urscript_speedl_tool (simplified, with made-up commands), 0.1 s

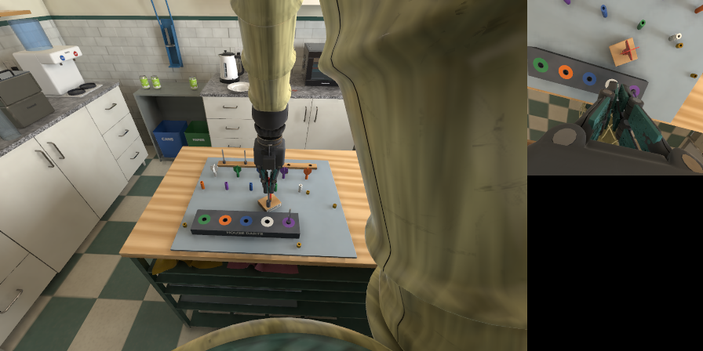R 16 445 473, 0 100 -1, 100 0 -5, 5. Base. Head -23 41. Camera 635, 0 66 75, 100 0 0

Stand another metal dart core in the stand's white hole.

speedl(in_tool([-0.022, -0.007, 0.111, 0.00, 0.00, 0.00]), a=5)
rq_move(255)
set_base([0.000, 0.000, 0.00])
set_head([0.00, 0.00])
